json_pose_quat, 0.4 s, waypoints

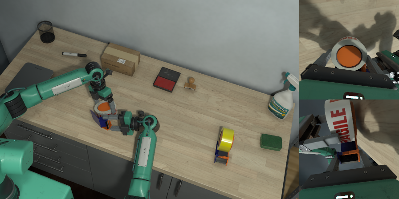R 605 -57 78, -20 95 -23, -20 -27 -94, 57. L 688 -10 69, -18 -29 -94, -31 -89 33, 103. Camera -157 -453 1475, 56 15 -81, 34 -94 6
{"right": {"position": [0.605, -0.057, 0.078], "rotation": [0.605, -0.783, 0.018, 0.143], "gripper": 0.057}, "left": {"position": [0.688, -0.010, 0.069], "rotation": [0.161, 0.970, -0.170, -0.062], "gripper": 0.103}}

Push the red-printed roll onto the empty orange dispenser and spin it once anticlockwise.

{"right": {"position": [0.606, -0.057, 0.078], "rotation": [0.600, -0.787, 0.018, 0.142], "gripper": 0.047}, "left": {"position": [0.688, -0.009, 0.070], "rotation": [0.109, 0.950, 0.264, -0.128], "gripper": 0.093}}
